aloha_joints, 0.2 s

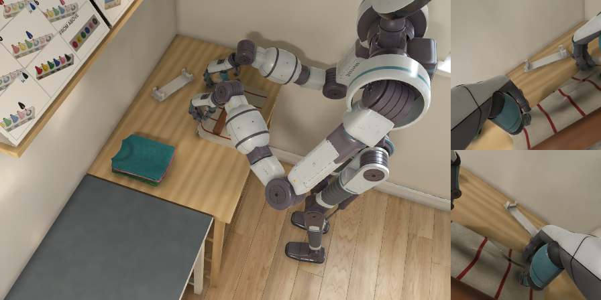R joints 17 13 -8 108 4 -77 17, 639 -219 821, 0 1 -100, 100 -10 0, 32, tips 21 32 153, 30 84 154, 6 84 154. L joints 35 20 -43 106 8 -82 41, 634 8 850, -2 0 -100, -100 9 2, 0, tips 22 -51 150, 30 -69 152, 6 -70 152. Torso joints 554. Base. Camera 303 1218 2302, 11 -59 -80, -97 -25 6
[0.607, 0.347, -0.758, 1.855, 0.144, -1.429, 0.724, 0.00, 0.022, -0.051, 0.150, 0.030, -0.069, 0.152, 0.006, -0.070, 0.152, 0.300, 0.228, -0.142, 1.884, 0.077, -1.340, 0.305, 0.27, 0.021, 0.032, 0.153, 0.030, 0.084, 0.154, 0.006, 0.084, 0.154, 0.554, 0.000, 0.000, 0.000]

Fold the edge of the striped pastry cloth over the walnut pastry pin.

[0.608, 0.346, -0.758, 1.853, 0.144, -1.429, 0.723, 0.00, 0.023, -0.056, 0.149, 0.030, -0.067, 0.151, 0.006, -0.070, 0.153, 0.298, 0.227, -0.143, 1.874, 0.075, -1.330, 0.305, 0.27, 0.021, 0.032, 0.153, 0.030, 0.084, 0.154, 0.006, 0.084, 0.154, 0.553, 0.000, 0.000, 0.000]
